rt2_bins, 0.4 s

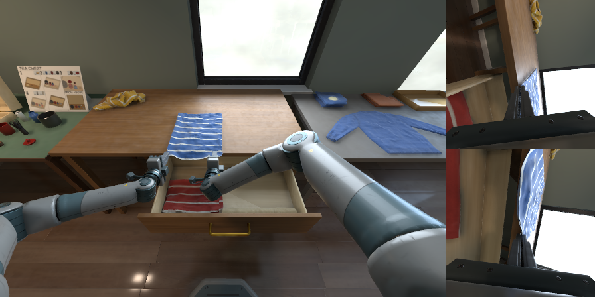R 714 44 807, 95 0 -30, 30 0 95, 3. L 702 284 814, 95 0 -31, 31 0 95, 3. Base. Head 0 45. Camera 137 2 1432, 70 0 -71, 0 -100 0

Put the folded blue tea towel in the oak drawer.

0 131 128 163 127 156 128 255 134 129 163 128 156 128 255 128 128 128 128 128
